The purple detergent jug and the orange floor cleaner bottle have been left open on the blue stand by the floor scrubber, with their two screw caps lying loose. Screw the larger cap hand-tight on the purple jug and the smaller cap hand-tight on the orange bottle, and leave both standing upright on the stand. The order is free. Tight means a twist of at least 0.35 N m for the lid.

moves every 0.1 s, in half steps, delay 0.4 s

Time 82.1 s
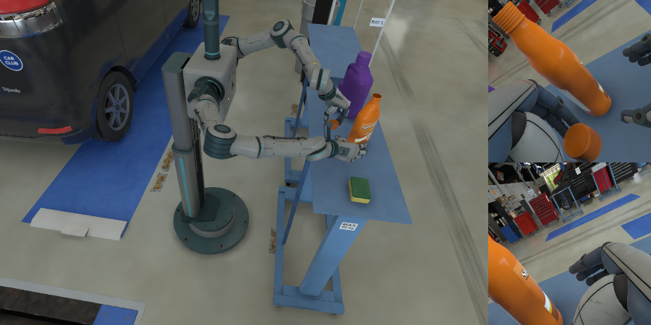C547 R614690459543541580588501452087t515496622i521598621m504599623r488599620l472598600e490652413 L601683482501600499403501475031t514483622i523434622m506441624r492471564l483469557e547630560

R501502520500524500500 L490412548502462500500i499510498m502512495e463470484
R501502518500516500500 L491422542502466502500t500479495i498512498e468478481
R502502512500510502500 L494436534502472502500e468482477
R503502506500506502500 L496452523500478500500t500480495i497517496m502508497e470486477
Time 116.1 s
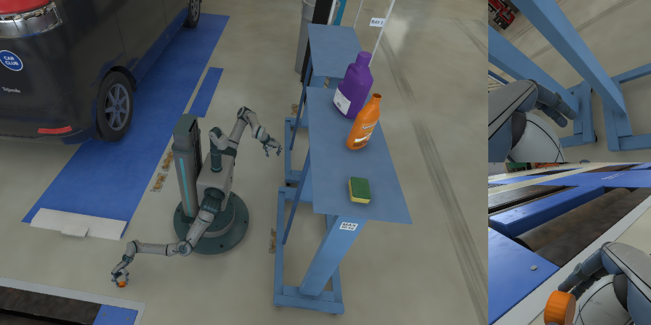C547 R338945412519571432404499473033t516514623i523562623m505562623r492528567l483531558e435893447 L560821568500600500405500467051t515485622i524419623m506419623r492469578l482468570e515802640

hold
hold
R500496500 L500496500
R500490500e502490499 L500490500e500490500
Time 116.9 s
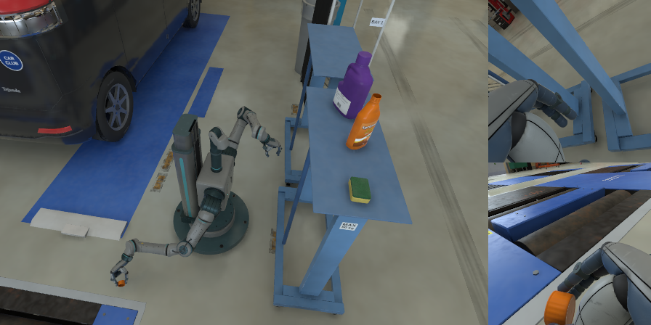C547 R338942412519571432404500473033t515514623i524561622m507562623r492528564l483531556e436892446 L560821568500600500405500467051t515485622i524419623m506419623r492469578l482468570e515801640

R500460500e502460499 L500460500e500460500
R500454500e502458499 L500454500e499456498
R500450500e503458498 L500448500e499454498
R500450500e502458499 L500452500e499454498
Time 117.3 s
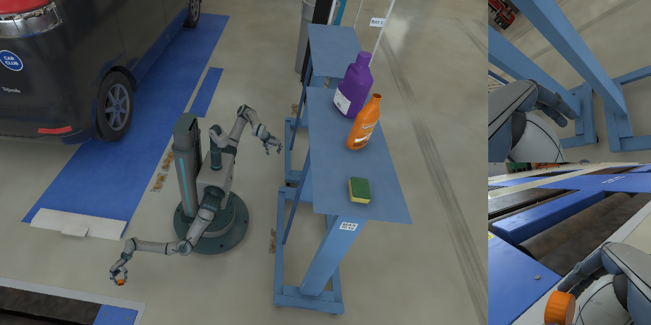C547 R338938412519571432404500473033t515514623i524561622m507562623r492528564l483531556e436888446 L560817568500600500405500467051t515485622i524419623m506419623r492469578l482468570e515797640

R500456500e502458499 L500456500e500458500
R500460500e500458500 L500460500e500458500
R500460500e500458500 L500460500e500460500
R500460500e500460500 L500460500e500460500
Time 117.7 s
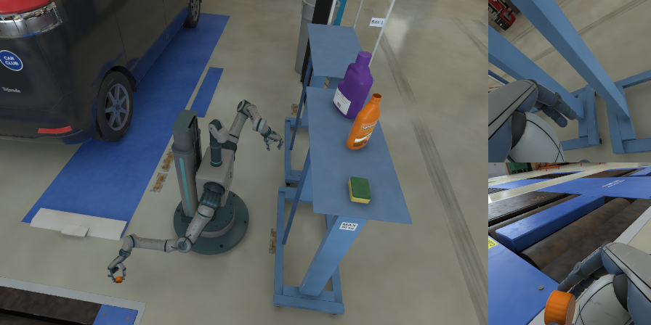C547 R338928412519571432404500473033t516514623i524561622m507562623r492528564l483531556e436879445 L560807568500600500405500467051t515485622i524419623m506419623r492469578l482468570e515787640

R500462500e500460500 L500462500e500460500
R500460500e500460500 L500460500e500460500
R500460500e500460500 L500460500e500460500
R500462500e500460500 L500462500e500460500
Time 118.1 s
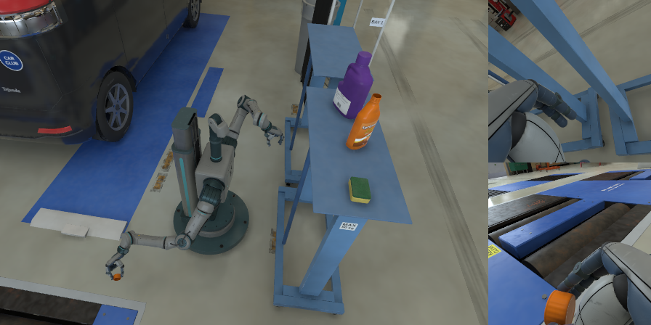C547 R338918412519571432404500473033t516514623i524561622m507562623r492528564l483531556e436870445 L560797568500600500405500467051t515485622i524419623m506419623r492469578l482468570e514778640

R500460500e500460500 L500460500e500460500
R500458500e500460500 L500458500e500460500
R500458500e500460500 L500460500e500460500
R500462500e500460500 L500462500e500460500
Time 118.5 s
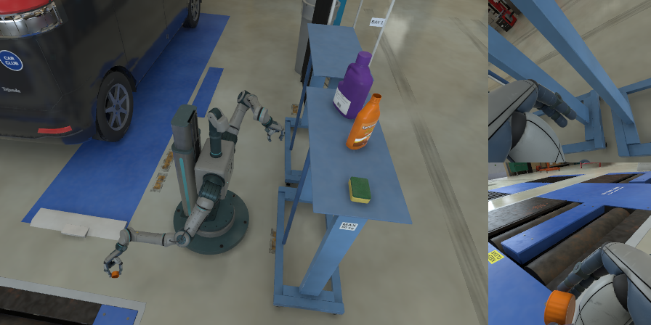C547 R338909412519571432404500473033t516514623i524561622m507562623r492528564l483531556e436861445 L560788568500600500405500467051t515485622i524419623m506419623r492469578l482468570e514769640

R500462500e500460500 L500460500e500460500
R500460500e500460500 L500460500e500460500
R500460500e500460500 L500460500e500460500
R500460500e500460500 L500460500e500460500
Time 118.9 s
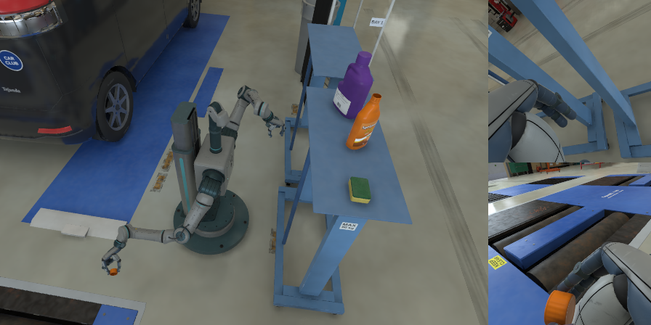C547 R338901412519571432404500473033t516514623i524561622m507562623r492528564l483531556e436852445 L560780568500600500405500467051t515485622i524419623m506419623r492469578l482468570e514761640

R500460500t502519496m499487494e500460500 L500460500e500460500
R500462500e500460500 L500462500e500462500
R500460500e500460500 L500462500e500460500
R500460500e501460502 L500462500e501460502
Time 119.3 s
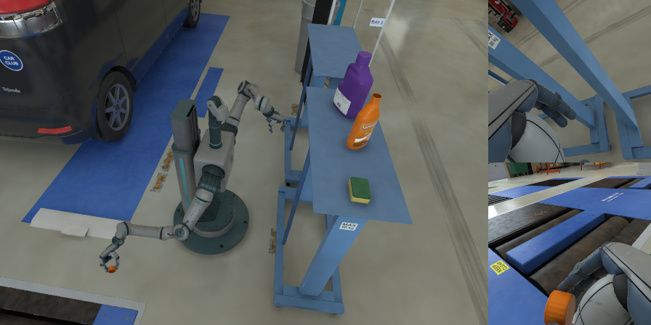C547 R338892412519571432404500473033t516514623i524561622m507562623r492528564l483531556e436844445 L560771568500600500405500467051t515485622i524419623m506419623r492469578l482468570e514752640

R500458500e501458502 L500458500e500458500
R500460500e500458500 L500458500e500458500
R500460500e502460499 L500458500e500458500
R500460500t499520496i498491498e500460500 L500460500e502460499
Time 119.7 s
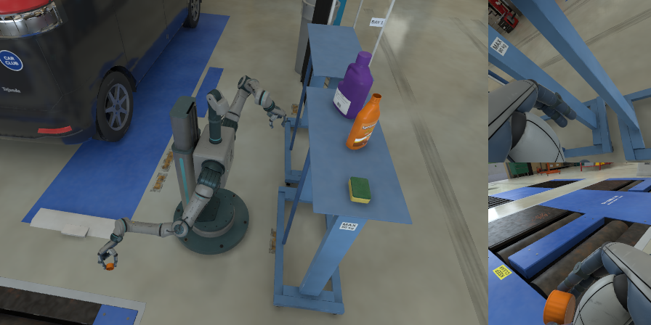C547 R338883412519571432404500473033t517514623i524561622m507561623r492528564l483531556e436835445 L560762568500600500405500467051t515485622i524419623m506419623r492469578l482468570e514743640

R500458500e500460500 L500460500e500460500
R500458500e500460500 L500460500e500460500
R500458500e500458500 L500458500e500458500
R500460500e500458500 L500460500e500458500
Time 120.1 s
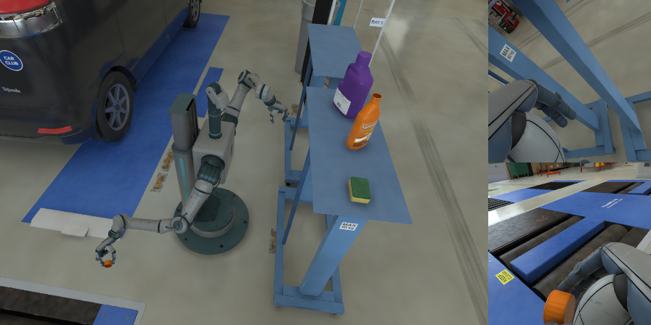C547 R338874412519571432404500473033t517514623i524561622m507561623r492528564l483531556e436826445 L560753568500600500405500467051t515485622i524419623m506419623r492469578l482468570e514734640

R500460500e500460500 L500460500e500460500
R500460500e500460500 L500460500e500460500
R500460500e500460500 L500460500e500460500
R500460500e500460500 L500460500e500460500
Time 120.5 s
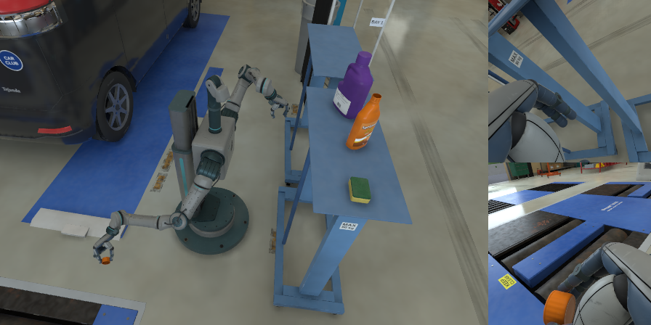C547 R338865412519571432404500473033t517514623i523561623m507561623r492528564l483531556e436817445 L560744568500600500405500467051t515485622i524419623m506419623r492469578l482468570e514726640

R500460500e500460500 L500460500e500460500
R500462500e500460500 L500460500e500460500
R500462500t499520495e500460500 L500460500e500460500
R499464498e500460500 L500464500e501462502
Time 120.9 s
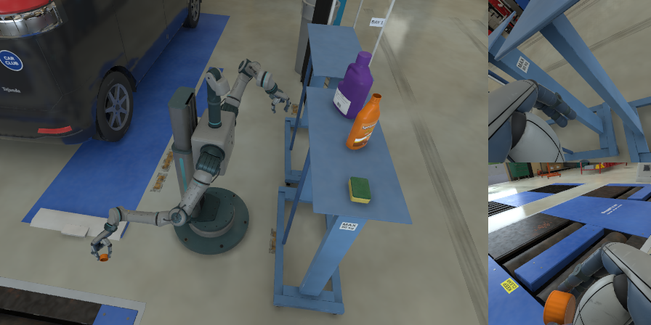C547 R338857412519571432404500473033t517514623i523561623m507561623r492528564l483531556e436808445 L560736568500600500405500467051t515485622i524419623m506419623r492469578l482468570e514717640

R499470498e499462503 L500470500e504466502
R500476500e499468503 L500478500e504472502
R501482502e501478502 L500484500e501480502
R500490500500502500500e500488500 L500490500
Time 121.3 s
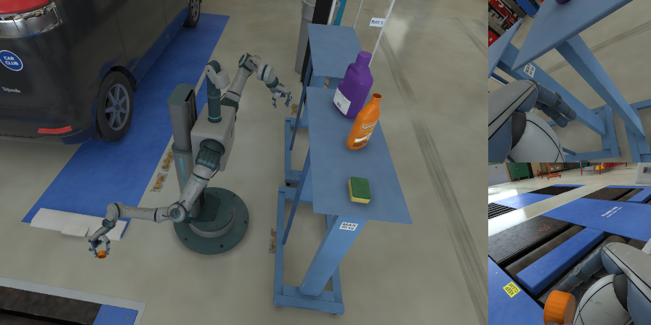C547 R338848412519571432404500473033t517514623i523561623m507561623r492528564l483531556e436800445 L560727568500600500405500467051t515485622i524419623m506419623r492469578l482468570e514708640

R500496500e502496499
hold
hold
hold
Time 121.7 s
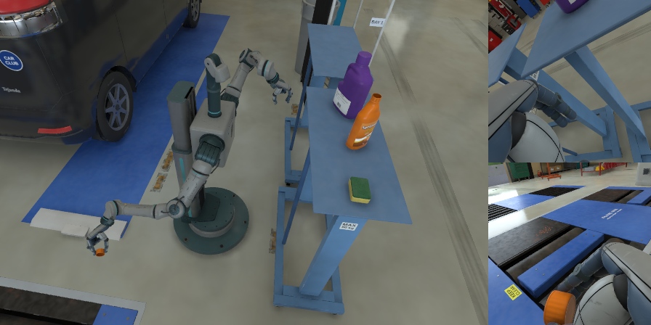C547 R338843412519571432404500473033t516514623i523561623m507562623r492528564l483531556e436793446 L560722568500600500405500467051t515485622i524419623m506419623r492469578l482468570e515702640

L500498500
R500496500 L500496500
R500490500e498492501 L500490500e500490500
R500482500e498482501 L500482500e500482500
R500474500e498472501 L500474500e500472500
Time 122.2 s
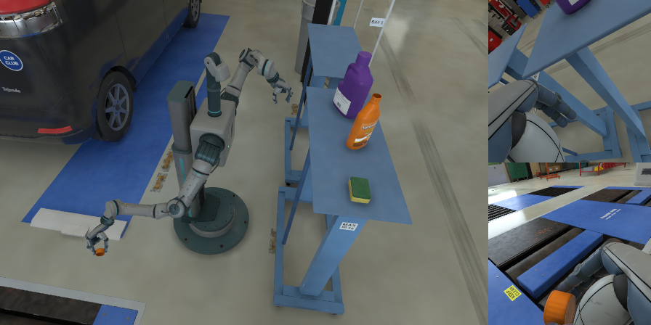C547 R338842412519571432404500473033t516514623i523561623m507562623r492528564l483531556e436792446 L560721568500600500405500467051t515485622i524419623m506419623r492469578l482468570e515702640

R500466500e498464501 L500466500e500466500
R500458500e498458501 L500458500e500458500
R500452500e499456498 L500452500e499454498
R500444500t498520495i499492498e501456497 L500444500e498450497
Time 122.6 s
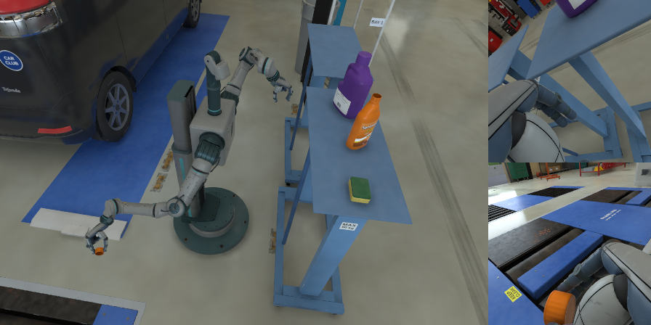C547 R338839412519571432404500473033t516514623i523561623m507562623r492528564l483531556e436791446 L560718568500600500405500467051t515485622i524419623m506419623r492469578l482468570e515700640

R500448500e501456497 L500448500e498452497
R500456500e499456498 L500456500e500456500
R500456500e498456501 L500456500e500456500
R500454500e498456501 L500454500e500456500
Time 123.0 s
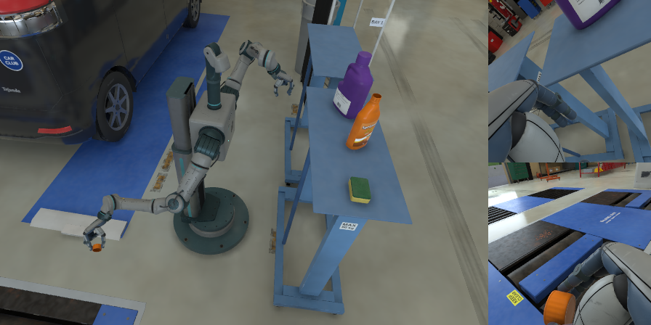C547 R338830412518571432404500473033t516514623i523561623m507562623r492528564l483531556e436782446 L560709568500600500405500467051t515485622i524419623m506419623r492469578l482468570e515691640

R500456500e500456500 L500456500e500456500
R500458500e500458500 L500458500e500458500
R500458500t501519495e498458501 L500458500e500458500
R500458500e498456501 L500456500e500456500
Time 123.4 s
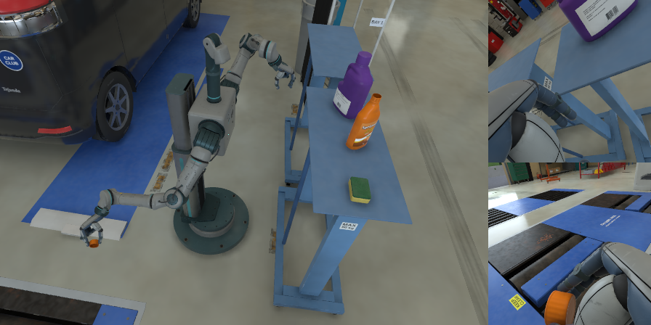C547 R338819412519571432404500473033t515514622i524562623m507562623r492528564l483531556e436772445 L560698568500600500405500467051t515485622i524419623m506419623r492469578l482468570e514681640

R500456500e500456500 L500456500e500456500
R500458500e500456500 L500458500e500458500
R500456500e500456500 L500458500e500458500
R500454500e500456500 L500456500e500456500
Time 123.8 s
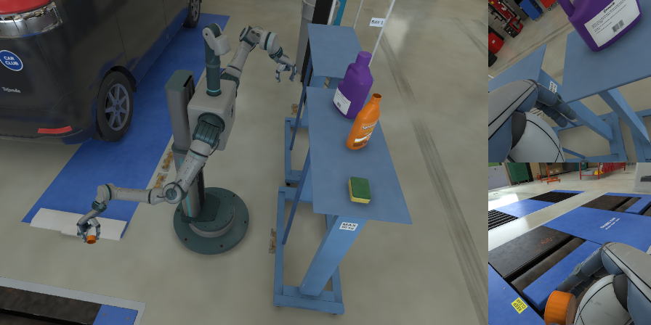C547 R338810412519571432404500473033t515514622i524562623m507562623r492528564l483531556e436763445 L560689568500600500405500467051t515485622i524419623m506419623r492469578l482468570e514671640

R500454500e500456500 L500454500e500456500
R500460500e498458501 L500458500e500458500
R500460500e498458501 L500460500e500458500
R500458500e498456501 L500460500e500458500
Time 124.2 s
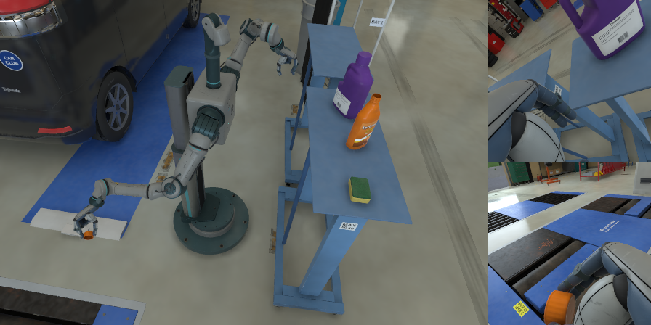C547 R338800412519571432404500473033t515514622i524562623m507562623r492528564l483531556e436754445 L560679568500600500405500467051t515485622i524419623m506419623r492469578l482468570e515662640

R500456500e500456500 L500456500e500456500
R500456500e500456500 L500454500e499456498
R500456500e500458500 L500456500e500456500
R500456500e500456500 L500456500e500456500
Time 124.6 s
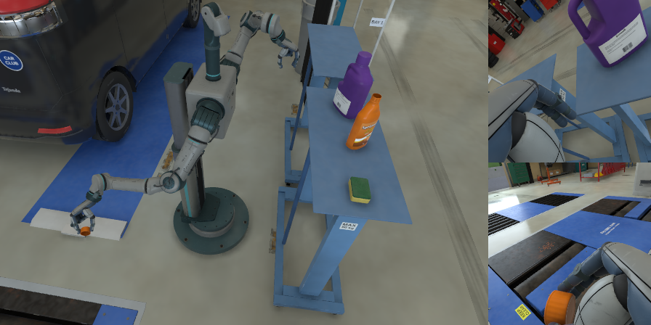C547 R338791412519571432404500473033t515514622i524562623m507562623r492528564l483531556e436744445 L560670568500600500405500467051t515485622i524419623m506419623r492469578l482468570e515653640

R500458500t501519495e500456500 L500458500e500458500
R500458500e499458498 L500458500e500458500
R500460500e500458500 L500460500e500460500
R500464500e499458503 L500466500e501462502
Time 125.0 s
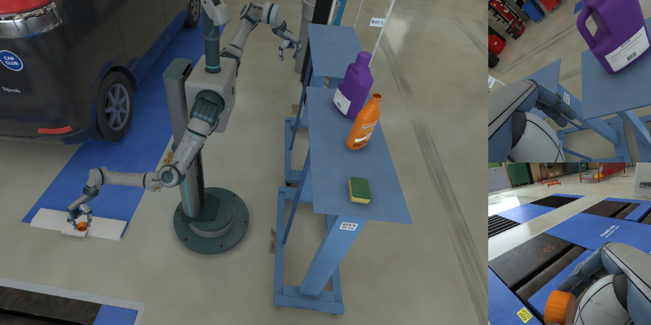C547 R338782412519571432404500473033t515514622i524562623m507562623r492528564l483531556e436735445 L560661568500600500405500467051t515485622i524419623m506419623r492469578l482468570e514643640

R500474500e498462504 L500474500e502468503
R500482500e497474502 L500482500e501478502
L500492500
hold
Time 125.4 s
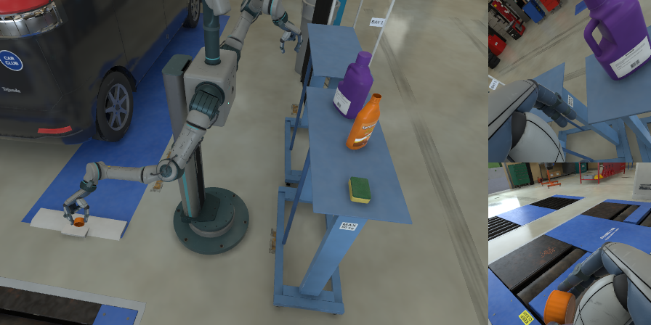C547 R338774412519571432404500473033t516514622i524562623m507562623r492528564l483531556e436726445 L560653568500600500405500467051t515485622i524419623m506419623r492469578l482468570e514634640

R500498500
hold
hold
E500499
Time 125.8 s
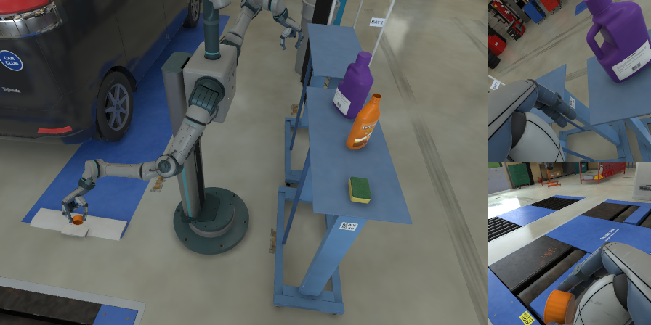C547 R338770412519571432404500473033t516514622i524562623m507562623r492528564l483531556e436720446 L560649568500600500405500467051t515485622i524419623m506419623r492469578l482468570e515629640

E507488
E523462
E544429
E561400
E569388
E565394
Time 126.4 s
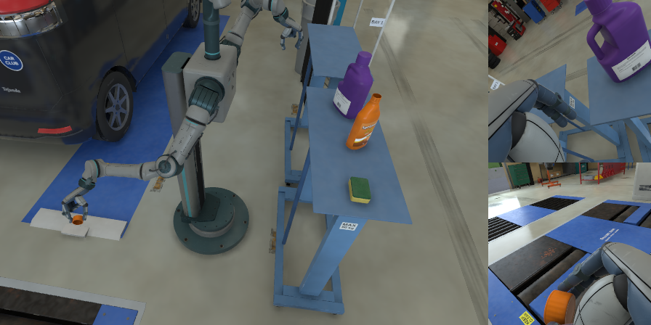C547 R338770412519571432404500473033t516514622i524562623m507562623r492528564l483531556e436720446 L560649568500600500405500467051t515485622i524419623m506419623r492469578l482468570e515629640

E550419
hold
hold
hold
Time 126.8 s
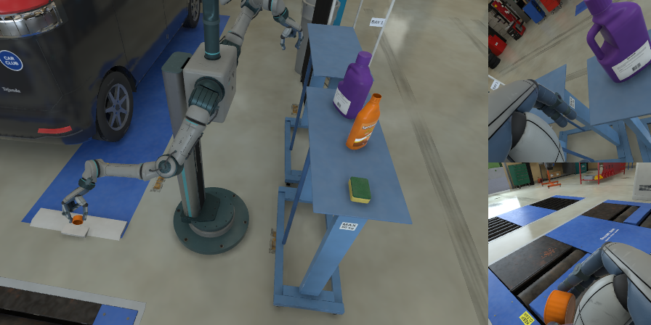C547 R338770412519571432404500473033t516514622i524562623m507562623r492528564l483531556e436720446 L560649568500600500405500467051t515485622i524419623m506419623r492469578l482468570e515629640

hold
hold
hold
hold
